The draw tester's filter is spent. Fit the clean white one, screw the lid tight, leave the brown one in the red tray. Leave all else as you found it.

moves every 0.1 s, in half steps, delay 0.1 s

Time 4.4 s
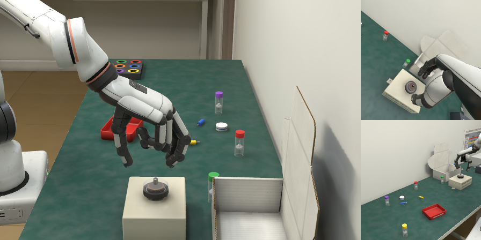C524 R487628492504600500600496507068t522522677i534611678m509611678r486557594l469555585e380552558

hold
hold
R500498500
hold
hold
R499498502
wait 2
R502502501
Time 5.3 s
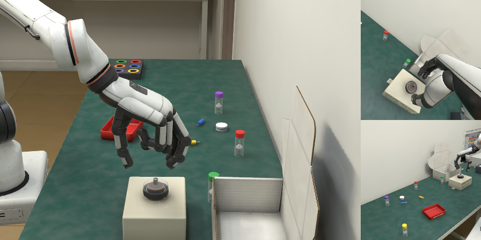C524 R488628493504600500600496507068t522522677i534611678m509611678r486557594l469555585e380552558

R510524503
R517548505
R513562504
R503562503
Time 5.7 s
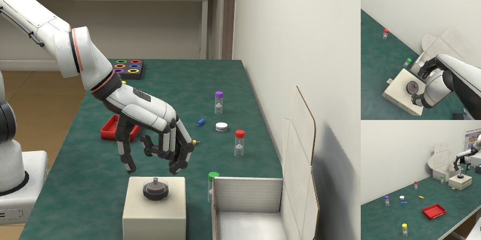C524 R490634493504600500600496507068t522522677i534611678m509611678r486557594l469555585e382552557

R499546502
R498528501
R498518499
R500516500
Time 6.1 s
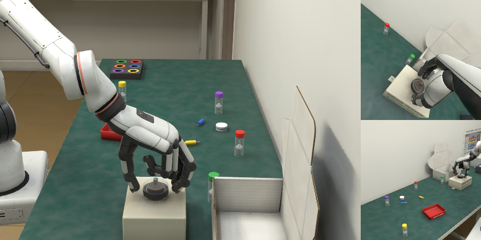C524 R491643493504600500600496507068t522522677i534611678m509611678r486557594l469555585e384553555

hold
R498502501
hold
hold
R502492501501500504500t500503500i500498500m500498500
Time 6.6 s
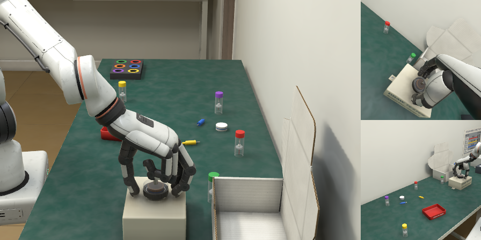C524 R490646493504600500600496506067t521522677i534611678m509611678r486557594l469555585e384553555

R502484499500500508500t500505500i500495500m500496500
R502484499m500496500
Rt500504500i500495500m500496500
Rt500504500i500495500m500496500
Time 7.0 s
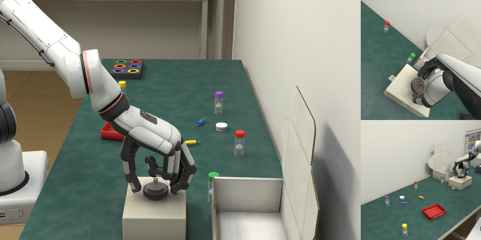C524 R491644493500600500600500506059t522526677i534607678m509607677r486557594l469555585e385553554

Rt500504500i500495500m500496500
Rt500504500i500495500m500496500
R498498499500496500500t500499500i500495500m500496500
R500498500500470500500i500501500m500496500
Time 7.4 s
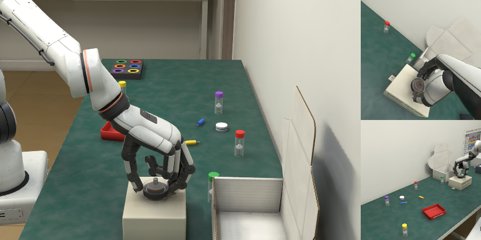C524 R491644493500600500600500506051t522530677i534601678m509602677r486557594l469555585e385553554

R500498500500442500500t500502500i500499500m501500500
R498500499502428501500t500513498i499494499m500496499r500500498l501501498
R498500499502422501500t501523495i499489498m500492497r500500496l501501496
R500500500502420501500t502529493i498485497m499486496r500500496
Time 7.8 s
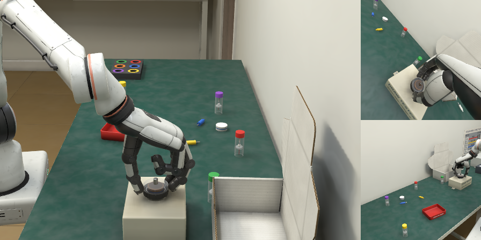C524 R491643493500600499591500542049t522531677i534601678m509601678r486557593l470556584e392555547

R500500500503420503500i498485496r500500496l501501496
R502500501503418503500t502528493i498484496m500486496r500500496l501501497
R502500501503424503500r500500496l501501497
R502500501503454503500r500501496l500501497
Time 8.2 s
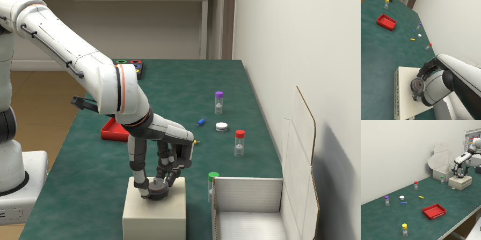C524 R491643493501600499550500587046t522532676i534599678m508599677r486557588l470557579e405562534

R502500501501486502500r500501496l500501497
R499500502
R499498502501500502500r499501497l500501497
hold
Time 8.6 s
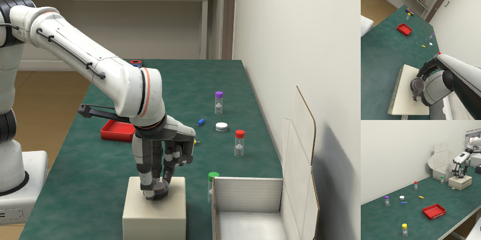C524 R491644493501600500531500595046t522532676i534599678m509599677r487558583l470558575e410566530

Rt501529493r499502498l500501498
Rt501522495i499489498m500490497r500501499
Rt500507499i500496499m500497499r500500501l500500501
R499496502t500499500i500501500m500501500r500499501
Rt500499500m500501500
Rt500499500i499502500m500502500
